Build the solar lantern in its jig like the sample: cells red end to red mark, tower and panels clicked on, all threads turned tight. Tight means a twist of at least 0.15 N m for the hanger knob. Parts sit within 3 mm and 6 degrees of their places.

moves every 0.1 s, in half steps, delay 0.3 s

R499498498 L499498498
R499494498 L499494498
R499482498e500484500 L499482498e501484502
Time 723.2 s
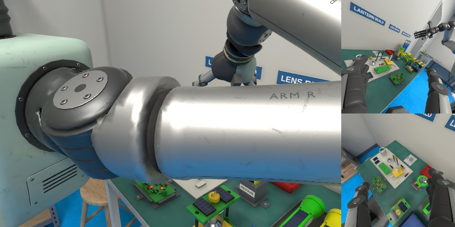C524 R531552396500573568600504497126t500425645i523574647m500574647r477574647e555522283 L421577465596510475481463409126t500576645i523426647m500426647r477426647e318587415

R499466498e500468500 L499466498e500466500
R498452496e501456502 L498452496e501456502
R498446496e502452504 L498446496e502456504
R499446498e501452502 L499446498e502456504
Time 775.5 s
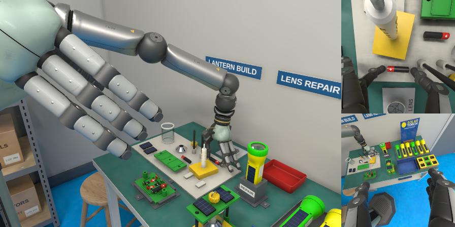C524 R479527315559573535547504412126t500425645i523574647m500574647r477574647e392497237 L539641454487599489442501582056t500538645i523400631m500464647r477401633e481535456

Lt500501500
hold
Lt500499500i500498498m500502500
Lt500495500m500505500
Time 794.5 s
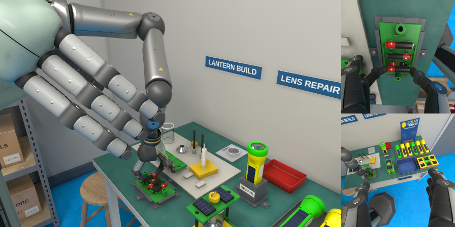C524 R479527315559573535547504412126t500425645i523574647m500574647r477574647e392497237 L478636423491599513418500442046t500534645i523418643m500470646r477417643e479521471

hold
Lt500497499m500504499
Lt500499500m500501500
Lt500501500m500499500
Lt500501500
Lt500502500m500499500
Lt500502500m500499500
Lt500503500i500496498m500496500r500496498
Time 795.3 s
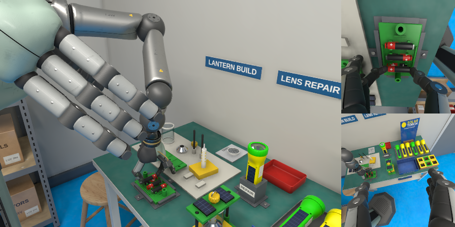C524 R479527315559573535547504412126t500425645i523574647m500574647r477574647e392497237 L478637423491599513418500442048t500535645i523418643m500469646r477417643e479521471

Lt500502500i500488493r500489493
Li500487491r500488492
Li500488492m500498500r500489492
Li500490492r500489492
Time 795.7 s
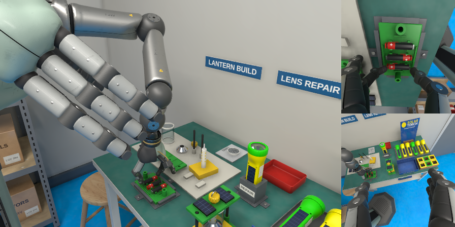C524 R479527315559573535547504412126t500425645i523574647m500574647r477574647e392497237 L478637423491599513418500442052t500537645i523416642m500467646r477415642e479521471

hold
Li500496496r500495495
Li500496496
Li500497498r500498498
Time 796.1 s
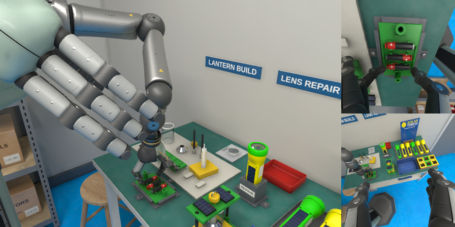C524 R479527315559573535547504412126t500425645i523574647m500574647r477574647e392497237 L478637423492599513418500442055t500537645i523401632m500464646r477401633e479521471

L498488501499498498500t500496500i500496496m500503500
L499470503498496496500t500495500m500505500
L507456505494486487500t500495500
L517450512488472477500t500495500m500505500
